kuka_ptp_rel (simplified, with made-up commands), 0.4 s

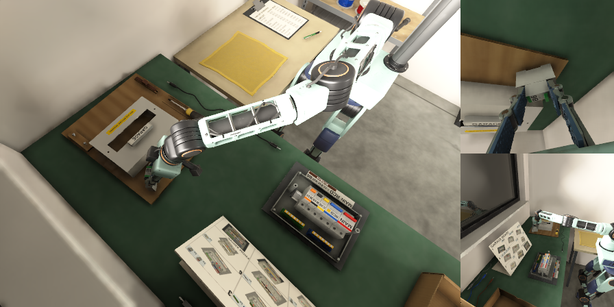R joints -8 83 -70 45 59 53 24, 779 -267 84, 30 -40 -86, 80 59 0, 43. Torso joints 409. Base. Camera 830 46 755, -36 -23 -91, -63 77 6

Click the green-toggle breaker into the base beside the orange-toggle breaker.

PTP_REL {A1 0.35, A2 -5.25, A3 -0.69, A4 -1.24, A5 -3.00, A6 4.92, A7 0.02}
GRIP(33.6)
